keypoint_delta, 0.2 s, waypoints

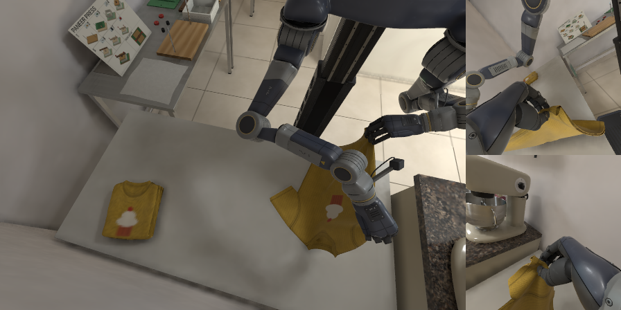R 407 647 83, 45 89 -11, 22 -23 -95, 0, tips 16 42 122, 21 57 125, 4 57 125, -12 54 122, -27 55 109. L 471 650 398, -29 95 8, 95 29 -8, 0, tips 15 -42 123, 22 -56 125, 4 -57 124, -12 -51 121, -28 -54 109. Base. Camera 943, -2 90 44, 100 3 0

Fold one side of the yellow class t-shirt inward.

R495494499505497495503498503t501507498i500494498m500498499r500500500l500500500 L502495498496500500496499499t501491497i499508497m500502499r500500500l500500500 B500500500
